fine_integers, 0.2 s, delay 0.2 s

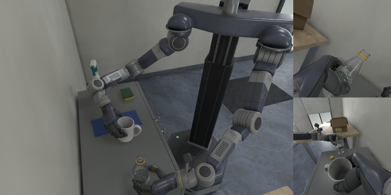R 512 -280 119, -27 61 -75, 91 41 2, 72, tips 14 7 125, 21 95 127, 4 92 125, -13 90 122, -27 92 108. L 681 -103 103, -13 -95 -29, -99 14 0, 56, tips 14 -9 124, 21 -80 125, 4 -80 125, -13 -80 121, -27 -78 109. Camera 1010 103 811, -68 -37 -64, -47 88 -1
51175,-27973,11933,-13380,-20932,-5307,7188,1431,660,12503,2110,9484,12676,387,9212,12524,-1258,8999,12162,-2729,9212,10803,68136,-10264,10269,13066,-14998,9676,5582,1436,-922,12437,2084,-8027,12545,359,-7983,12543,-1282,-7955,12113,-2740,-7764,10896

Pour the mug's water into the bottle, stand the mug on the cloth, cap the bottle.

59921,-28666,15478,-16179,-20168,-6507,5715,1843,4315,11805,1998,8503,12769,458,7886,12422,-1263,8707,12160,-2729,9248,10863,68148,-10253,10280,13064,-15007,9679,4120,1363,-2038,12354,2087,-7809,12563,405,-7403,12436,-1262,-7754,12086,-2735,-7747,10896
